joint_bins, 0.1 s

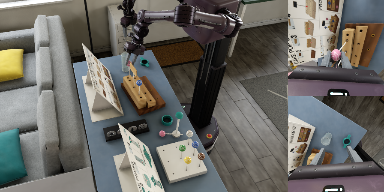R joints 129 63 -125 121 -82 14 32, 406 -290 272, 0 0 -100, -93 -36 0, 70. L joints 113 -4 -118 89 -68 -1 84, 532 -41 241, 42 10 -90, -90 16 -41, 30. Torso joints 866. Base. Camera 1083 1094 1257, -35 -61 -71, -87 49 2

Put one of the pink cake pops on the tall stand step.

128 128 128 128 128 128 128 162 126 128 127 127 129 126 128 68 128 128 128 128
